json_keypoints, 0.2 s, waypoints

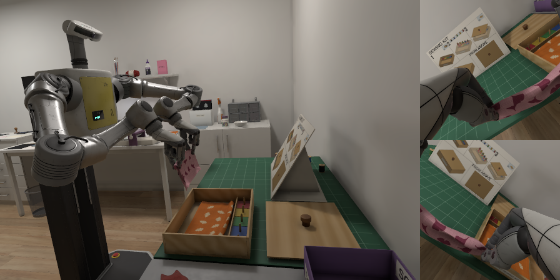R 502 -151 154, 1 0 -100, 100 0 1, 0, tips 17 40 135, 18 54 135, 7 49 67, -11 47 60. L 502 49 153, 1 0 -100, -100 0 -1, 0, tips 17 -42 136, 18 -56 136, 7 -48 68, -11 -47 60. Base. Camera 820 -1007 430, -21 96 -21, 98 20 -8
{"right": {"points": [501.0, -151.1, 273.9, 492.2, -150.7, 153.8, 512.2, -150.7, 154.0], "thumb": [16.7, 40.0, 134.9], "index": [18.3, 54.5, 135.4], "middle": [6.8, 48.9, 67.5], "ring": [-10.8, 46.9, 60.4]}, "left": {"points": [500.3, 48.8, 273.2, 492.1, 48.8, 153.1, 512.1, 48.8, 153.4], "thumb": [16.9, -41.7, 135.6], "index": [18.2, -55.8, 135.8], "middle": [6.8, -48.4, 67.7], "ring": [-10.8, -47.0, 60.0]}, "base": [0.0, 0.0, 0.000]}

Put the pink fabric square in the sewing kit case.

{"right": {"points": [503.0, -206.8, 272.9, 491.5, -206.6, 153.0, 511.5, -206.7, 152.7], "thumb": [22.5, 82.6, 112.3], "index": [27.2, 13.7, 109.0], "middle": [6.8, 48.5, 67.7], "ring": [-10.8, 46.2, 60.7]}, "left": {"points": [503.8, -6.8, 273.3, 492.4, -6.8, 153.4, 512.4, -6.8, 153.2], "thumb": [22.9, -86.8, 110.7], "index": [27.1, -14.0, 109.4], "middle": [6.8, -48.0, 68.0], "ring": [-10.7, -46.3, 60.2]}}
